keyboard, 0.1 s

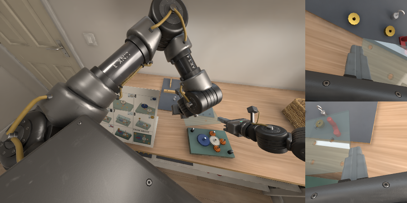R 369 480 291, -19 64 75, 98 8 18, 0. L 157 479 342, 8 87 48, 99 -11 3, 0. Base. Head 33 49. Camera 1391, 0 75 66, 100 0 0

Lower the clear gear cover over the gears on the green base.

B 0 0 -0.8
